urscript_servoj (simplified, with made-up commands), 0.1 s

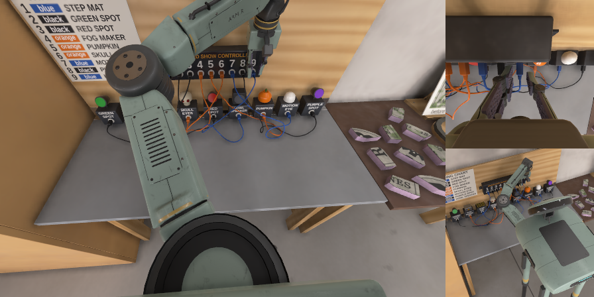R joints -28 108 74 83 -94 -99 -57, 804 -154 240, 26 0 -97, -1 -100 0, 26. Torso joints 621. Base. Head -4 52. Camera 231 -5 543, 61 -4 -79, -7 -100 0
servoj([-0.4801, 1.8937, 1.2980, 1.4429, -1.6416, -1.7298, -0.9955])
rq_move(199)
set_torso([0.621])
set_base([0.000, 0.000, 0.0000])
set_head([-0.0655, 0.9114])

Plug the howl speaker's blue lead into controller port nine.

servoj([-0.5411, 1.9196, 1.2492, 1.5739, -1.6961, -1.7530, -1.0830])
set_head([-0.0642, 0.9108])
